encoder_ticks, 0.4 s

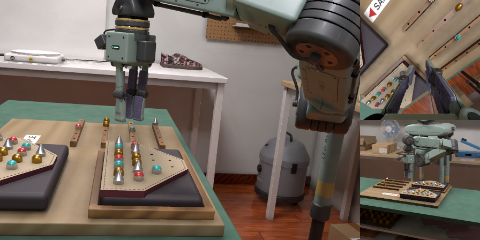R joints -65 114 73 109 62 98 -7, 647 34 104, 0 1 -100, -67 -74 0, 26. Torso joints 553. Camera 671 789 258, -16 -96 -21, -99 15 9
1307,3342,2873,3287,2753,3162,1967,26,553

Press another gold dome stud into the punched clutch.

1487,3343,2898,3235,2765,3160,1845,26,553
